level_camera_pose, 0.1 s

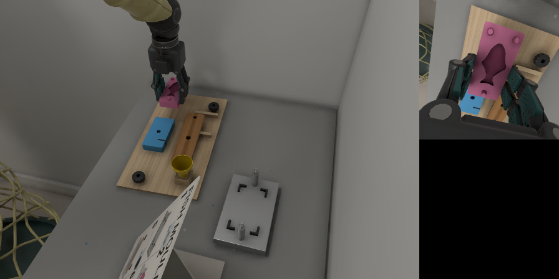R -118 623 797, 0 100 0, 98 0 -22, 52. Camera 711, -2 71 70, 100 2 0
R471656449500600500598500478052

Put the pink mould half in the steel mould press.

R477653438500600500597500477042
